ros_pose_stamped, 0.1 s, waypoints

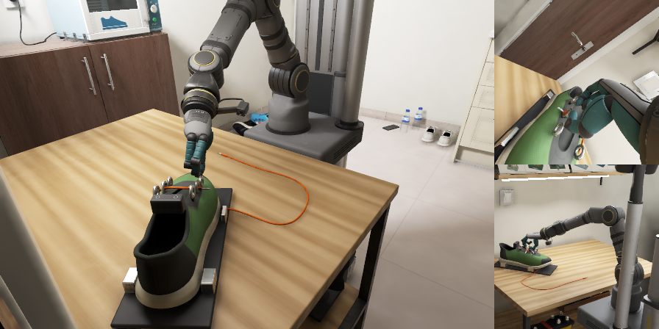R 609 181 924, 37 15 -92, 70 60 39, 5, tips 15 26 91, 15 53 91, 6 36 62. Base. Camera 893 537 1193, -66 -57 -48, -64 77 -4
pose: {position: {x: 0.6089, y: 0.1808, z: 0.9244}, orientation: {x: 0.423, y: 0.883, z: 0.153, w: 0.138}}
gripper: {position: 0.0055}
thumb: {thumb_x: 0.0147, thumb_y: 0.0264, thumb_z: 0.0907}
index: {index_x: 0.0148, index_y: 0.0525, index_z: 0.0913}
middle: {middle_x: 0.0055, middle_y: 0.0365, middle_z: 0.0618}
base: {forward: 0.0000, left: 0.0000, turn_left: 0.000}

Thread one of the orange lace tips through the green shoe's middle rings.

pose: {position: {x: 0.6073, y: 0.1817, z: 0.9250}, orientation: {x: 0.422, y: 0.884, z: 0.143, w: 0.143}}
thumb: {thumb_x: 0.0148, thumb_y: 0.0265, thumb_z: 0.0907}
index: {index_x: 0.0148, index_y: 0.0521, index_z: 0.0913}
middle: {middle_x: 0.0055, middle_y: 0.0367, middle_z: 0.0616}
base: {forward: -0.0001, left: 0.0002, turn_left: 0.001}
